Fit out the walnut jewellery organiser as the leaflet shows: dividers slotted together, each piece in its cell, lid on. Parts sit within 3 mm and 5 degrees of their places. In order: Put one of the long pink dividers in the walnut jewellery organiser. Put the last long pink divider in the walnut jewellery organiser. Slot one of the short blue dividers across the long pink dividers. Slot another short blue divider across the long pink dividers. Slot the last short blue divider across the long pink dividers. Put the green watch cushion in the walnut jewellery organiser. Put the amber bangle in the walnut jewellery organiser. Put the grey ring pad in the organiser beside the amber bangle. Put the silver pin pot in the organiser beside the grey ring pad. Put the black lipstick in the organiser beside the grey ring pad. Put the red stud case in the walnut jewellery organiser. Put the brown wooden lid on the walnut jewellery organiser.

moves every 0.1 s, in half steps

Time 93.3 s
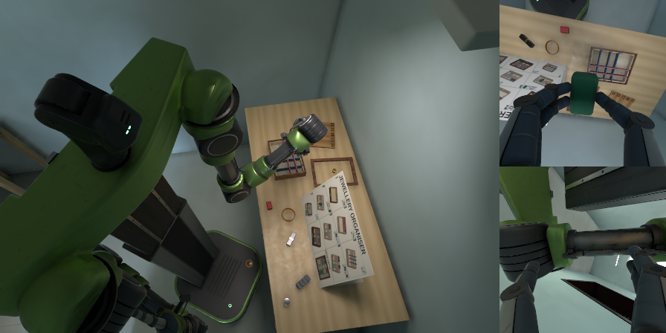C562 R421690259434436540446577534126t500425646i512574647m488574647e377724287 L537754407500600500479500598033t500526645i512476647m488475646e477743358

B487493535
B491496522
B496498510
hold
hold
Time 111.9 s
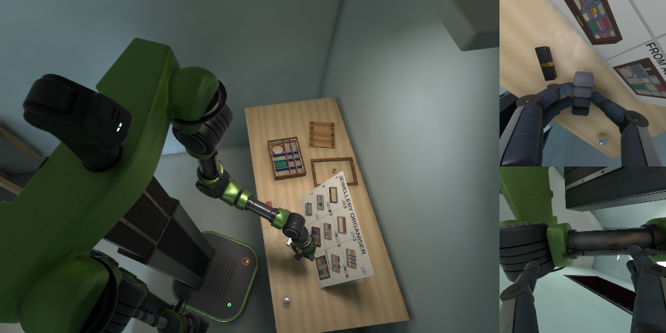C562 R421690258432436537444577531126t500425646i512574647m488574647e375724283 L543824318500600499573499432023t500519645i512479647m488479646e455742364

L491500673502470500500
L492500675502468500500
L494498674502468500500
L492500675502468500500
L492498675502468500500
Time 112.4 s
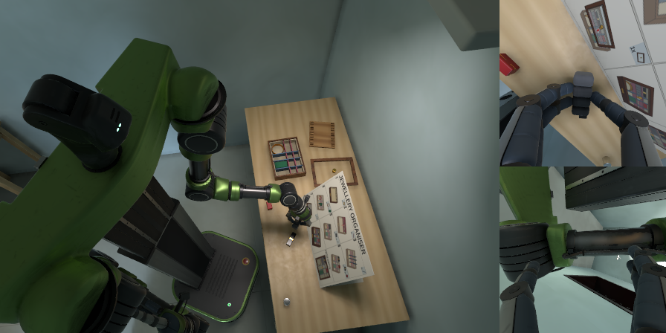C562 R421690258432436536444577531126t500425646i512574647m488574647e374724283 L541823353500600499586499449023t500519645i512479647m488479646e445741358

L492498677502468500500
L494498676502468500500
L494498676502466500500
L494498676502466500500
L494496678502466500500
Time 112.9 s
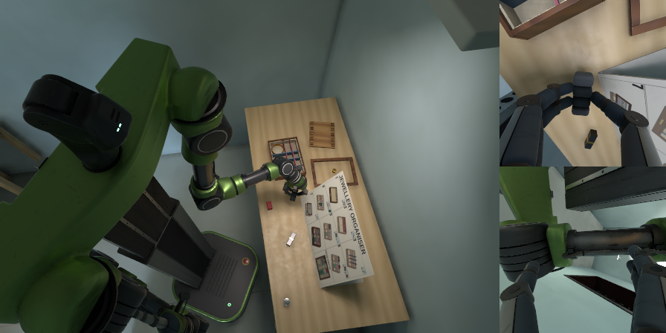C562 R421690258432436536444577531126t500425646i512574647m488574647e374724283 L540823387501600498595499469023t500519645i512479647m488479646e452742352

L494496678502466502500
L492496679502466502500
L492496679502466502500
L492496679502468502500
L492494677502468502500
